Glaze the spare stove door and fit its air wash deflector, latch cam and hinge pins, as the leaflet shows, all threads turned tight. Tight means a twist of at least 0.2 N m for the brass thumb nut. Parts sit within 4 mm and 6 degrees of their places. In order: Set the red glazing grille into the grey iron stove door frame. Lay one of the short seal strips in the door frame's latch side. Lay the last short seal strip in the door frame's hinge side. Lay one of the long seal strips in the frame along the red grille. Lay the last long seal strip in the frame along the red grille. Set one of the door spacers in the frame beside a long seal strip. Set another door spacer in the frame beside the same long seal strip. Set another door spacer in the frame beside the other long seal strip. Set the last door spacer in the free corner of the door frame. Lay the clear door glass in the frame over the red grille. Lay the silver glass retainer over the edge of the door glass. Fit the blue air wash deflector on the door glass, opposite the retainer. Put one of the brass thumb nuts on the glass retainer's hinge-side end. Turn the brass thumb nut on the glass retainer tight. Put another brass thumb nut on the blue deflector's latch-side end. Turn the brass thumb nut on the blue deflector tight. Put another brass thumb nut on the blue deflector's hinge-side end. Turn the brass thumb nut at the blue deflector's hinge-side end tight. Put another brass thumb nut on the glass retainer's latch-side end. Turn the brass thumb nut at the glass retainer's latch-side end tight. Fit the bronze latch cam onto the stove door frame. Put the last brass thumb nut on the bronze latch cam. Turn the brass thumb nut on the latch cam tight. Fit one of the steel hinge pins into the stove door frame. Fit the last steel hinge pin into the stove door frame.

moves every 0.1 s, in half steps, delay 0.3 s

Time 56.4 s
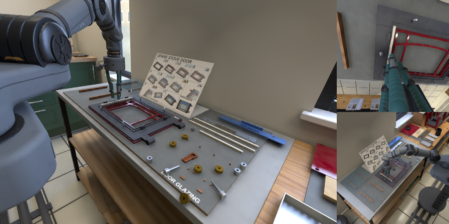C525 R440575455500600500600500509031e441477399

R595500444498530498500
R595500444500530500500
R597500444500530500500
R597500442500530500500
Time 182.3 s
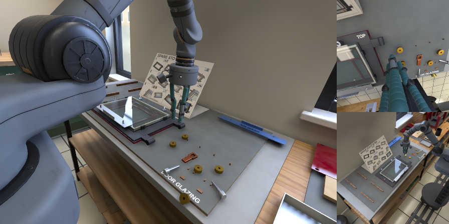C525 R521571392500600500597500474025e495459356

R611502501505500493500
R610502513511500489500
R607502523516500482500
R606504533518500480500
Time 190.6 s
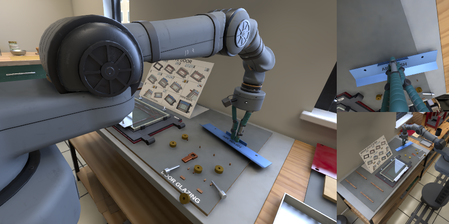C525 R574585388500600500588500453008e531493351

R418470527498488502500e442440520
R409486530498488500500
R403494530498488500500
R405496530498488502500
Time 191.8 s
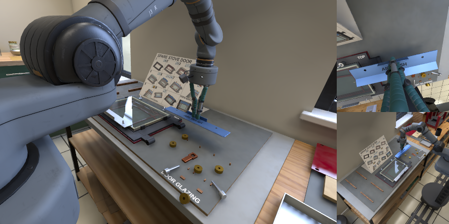C525 R533572401500600500597500475008e503468360

hold
B500506500
B500517500
B500530500
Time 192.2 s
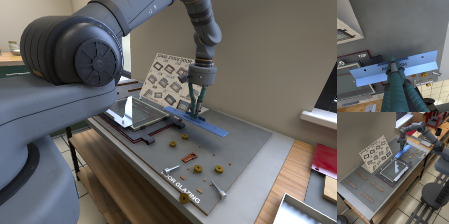C525 R533572401500600500597500476008e504468360

B500541500
B500550500
B500557500
B500562500
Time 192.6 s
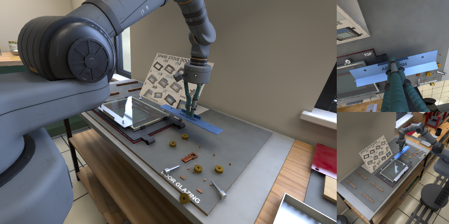C525 R525572409500600500597500475008e496468367

B501565500
B501566500
B500564500
R500496498 B500559500
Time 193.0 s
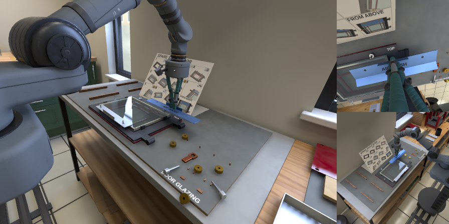C525 R506572427500600500597500475008e477468386

B500552500
B500543500
B501534500
B501522500
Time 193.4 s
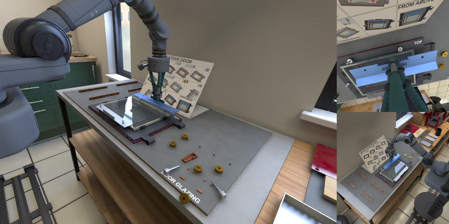C525 R487572445500600500597500476008e458468404

B500510500
hold
hold
hold
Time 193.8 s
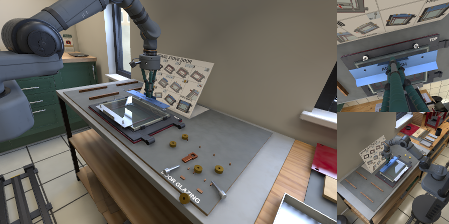C525 R480572453500600500597500476008e451468411

hold
hold
hold
hold
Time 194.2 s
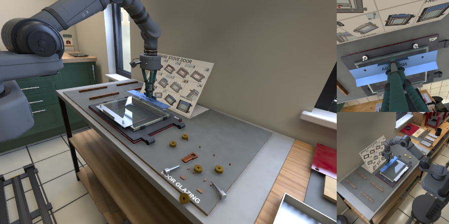C525 R480572452500600500597500475008e451468411

R500504500
R500512498
R502512498
R502506498
hold
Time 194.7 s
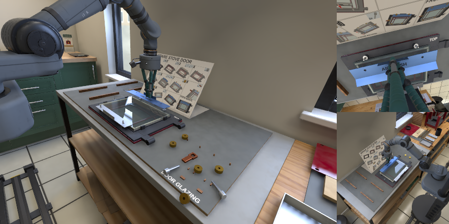C525 R480573453500600500597500475008e451469411

hold
R498498500
hold
hold
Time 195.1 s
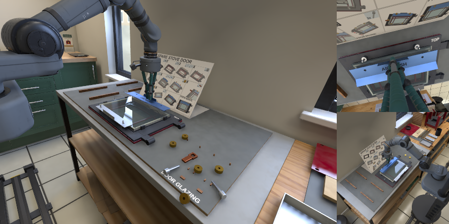C525 R481575452500600500597500475008e452469412

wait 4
R502498502
R507498505
R507498507
R507498507
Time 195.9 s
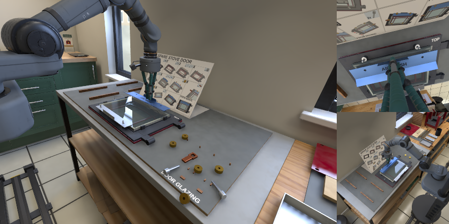C525 R480575453500600500597500475008e452470412

R507500507
R507500507
R507500507
R507498507
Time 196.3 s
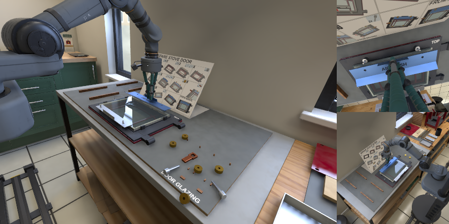C525 R482575454500600500597500476008e453472413

R507498505
R507498505
R507500507500500502500
R505500508
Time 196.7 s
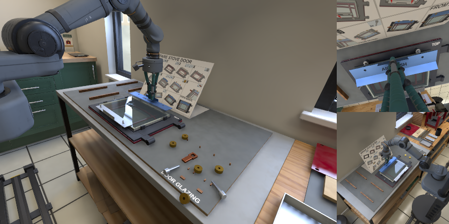C525 R483576456500600500597500475008e454474414

R505502506
R502504502
R500506500
R500508500
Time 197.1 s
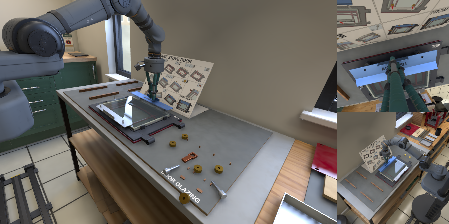C525 R485576457499600500597501475008e455477415

R500508500
R500508500
R498508498
R498506498
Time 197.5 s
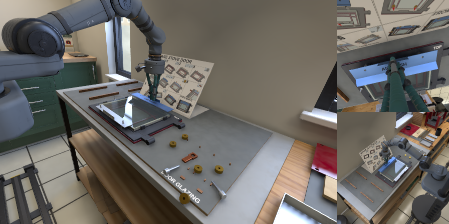C525 R485578458499600500597501475008e455478415

R500506498
R500506500
R500504500
hold
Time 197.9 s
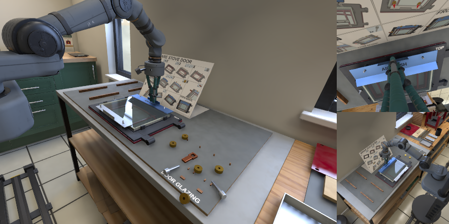C525 R485581458499600500597501475008e456479415

hold
R500498500
hold
hold
hold
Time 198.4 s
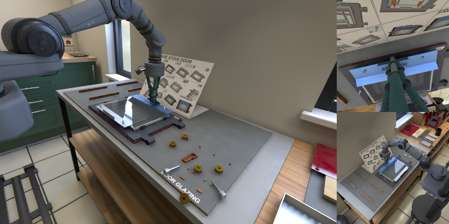C525 R485581458499600500597501475008e456479416

hold
hold
R500500498500500500517
hold
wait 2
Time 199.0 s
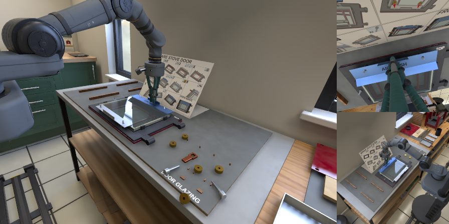C525 R485581458499600500597501475008e456479415

R500502500
hold
hold
hold
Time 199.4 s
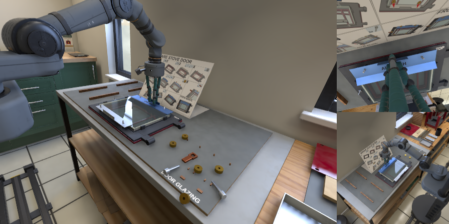C525 R485581458499600500597501475025e456479415

R502484496500498500500
R505466485500496500500
R514462456500492500500
R522470425500488500512
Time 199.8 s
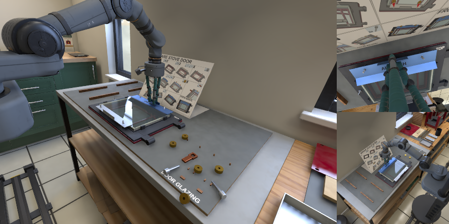C525 R485580457499600500597501476025e456478415

R530484404500488500500
R532494398498488500500
R530498398498490500500
R530500398498490500500
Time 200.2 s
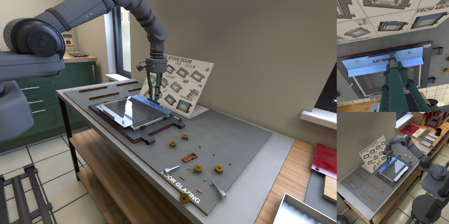C525 R490574443500600501599500483030e458468406

R532500398498488500500
R532500398498488500500
R532500396498488500500
R530500396498488500500
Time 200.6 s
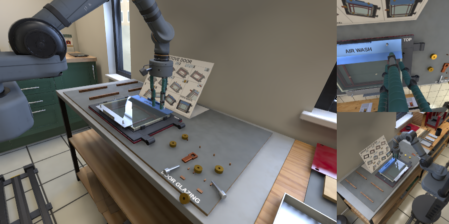C525 R496573422500600501600500492037e463461393

R532500396498488500500
R532500396498490500500
R532500398498490500500
R530502400498490500500
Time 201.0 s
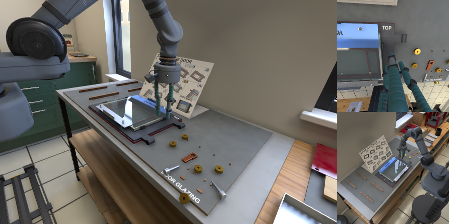C525 R503573399501600500600499501037e469457379

R522516421498490502500
R517528446
R509530473500498500500
R503524490
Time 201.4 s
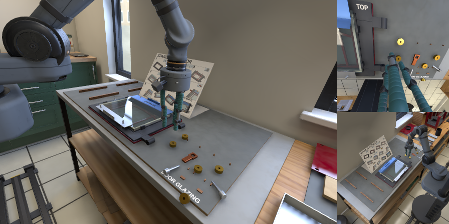C525 R510575379500600500600500509037e475456366

R500516498
R500510500
hold
hold
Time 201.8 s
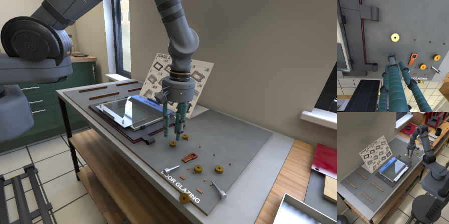C525 R511580376500600500600500510037e479459365

hold
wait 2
R502516500
R502532498
R502536498
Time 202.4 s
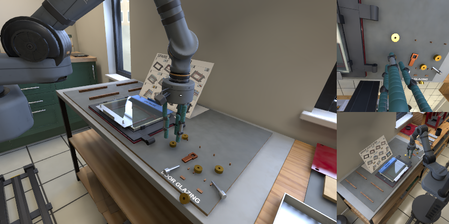C525 R511581376500600500600500510037e479459365

R502532498
R500518498
hold
R500500500
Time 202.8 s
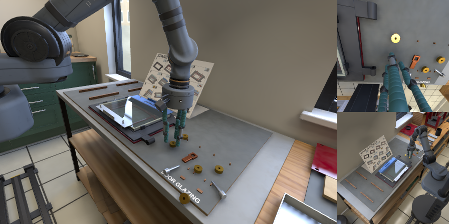C525 R511587375500600500600500510037e483463366

R500500500500500500463
hold
hold
hold
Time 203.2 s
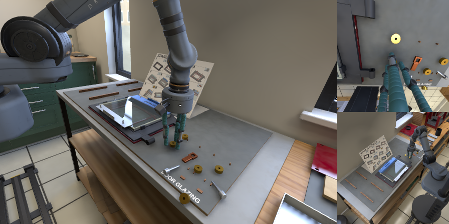C525 R511588375500600500600500510037e483464366

hold
hold
hold
hold
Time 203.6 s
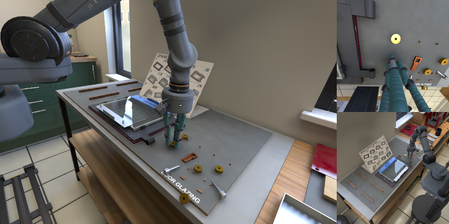C525 R511588375500600500600500509024e483464366

hold
hold
R500482502500492500500
R498460502500482500500
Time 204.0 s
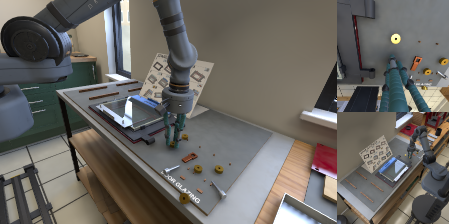C525 R511588375500600500600500510023e483464366

R490436503500468500500
R479424508500458500500
R452434523498450500500
R425456536498446502500
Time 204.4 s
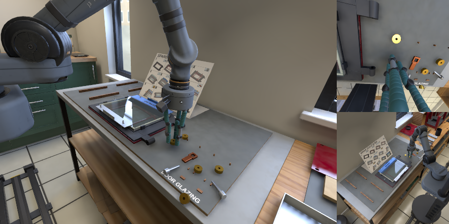C525 R511583375500600500598500519023e479458365

R406480546498448502500
R400494548500450502500
R398500549500448502500
R398500547500446502500
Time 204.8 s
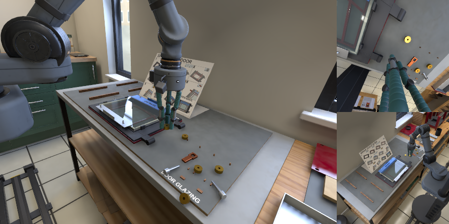C525 R499570381501600500584499554023e465449367

R398500547500446502500
R402500546500448502500
R414500541498450502500
R431502533500454502500
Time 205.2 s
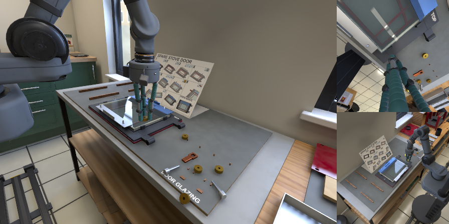C525 R477570391501600500557499582023e452445374

R452508523500468502500
R473510513500482502500
R489510507
R496508502e510504501
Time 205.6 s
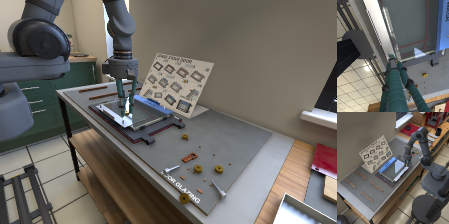C525 R460571398501600500525500597023e443444380

R498504500e510502495
hold
R500500500
hold
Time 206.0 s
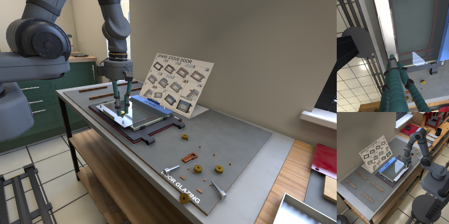C525 R458573400500600499521501598023e444445381

hold
hold
hold
R502502498
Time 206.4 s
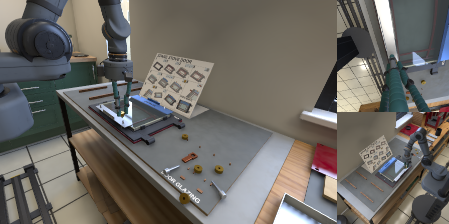C525 R458573400500600500521500598023e445445381

R504504496
R505504491
R505504491
R505504491
R505504491500500498500e511504491
